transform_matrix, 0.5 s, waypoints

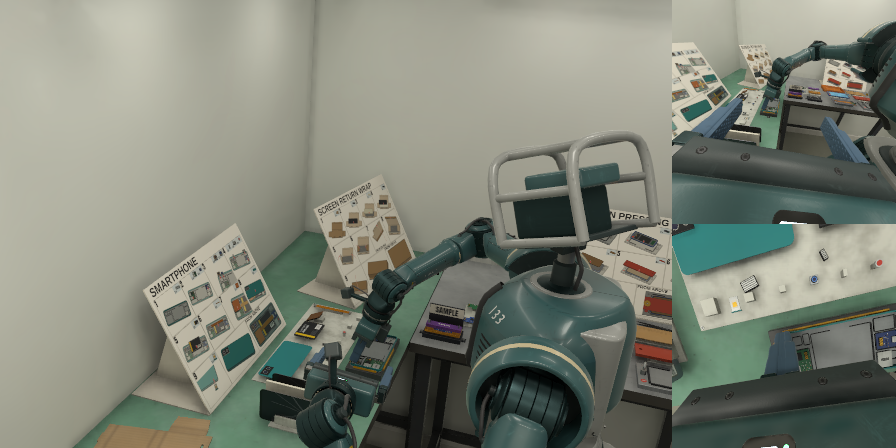R 442 -256 40, 31 0 -95, 0 -100 0, 0. L 344 109 255, 5 -99 -10, -99 -4 -10, 110. Base. Camera 66 1150 936, 28 -89 -36, -94 -32 6
right matrix: 0.950 0.000 0.312 0.442 0.001 -1.000 -0.002 -0.256 0.312 0.002 -0.950 0.040; gripper: 0.000
left matrix: -0.095 -0.994 0.054 0.344 -0.103 -0.044 -0.994 0.109 0.990 -0.100 -0.098 0.255; gripper: 0.110
base: 0.000 0.000 0.000

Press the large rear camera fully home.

right matrix: 0.952 0.004 0.307 0.450 0.004 -1.000 0.002 -0.263 0.307 -0.001 -0.952 0.052; gripper: 0.019
left matrix: -0.092 -0.994 0.053 0.346 -0.104 -0.044 -0.994 0.109 0.990 -0.097 -0.099 0.255
base: 0.000 0.000 0.001
